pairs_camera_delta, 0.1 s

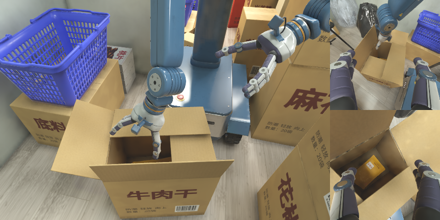R -90 97 627, -40 70 59, -85 -53 6, 126, tips 0 -75 146, 12 74 147, -12 74 147. L 176 -101 526, -82 52 24, -29 -74 60, 126, tips 0 75 145, 12 -74 147, -12 -74 147. Camera 957, 1 -69 -72

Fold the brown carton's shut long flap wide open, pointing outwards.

R: position x=+0 y=+5 z=+5 middle middle_x=+0 middle_y=+0 middle_z=+0 | L: position x=+0 y=+4 z=+5
